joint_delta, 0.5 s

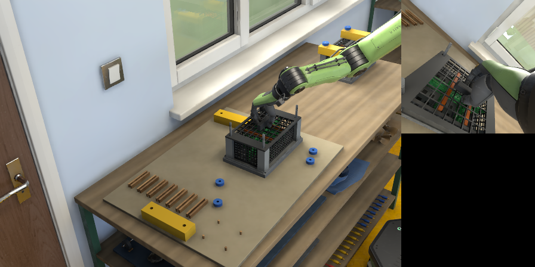R joints 23 41 73 -94 71, 472 -570 136, -9 -1 -100, 3 -100 1, 24, tips 14 27 124, 23 67 125, 6 67 125, -10 40 66. Torso joints 826. Base. Camera 1668 200 1037, -62 -56 -55, -64 77 -6

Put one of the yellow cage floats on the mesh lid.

R501499498501500499t500500500i500500500m500500500r500500500 T532 B500500500
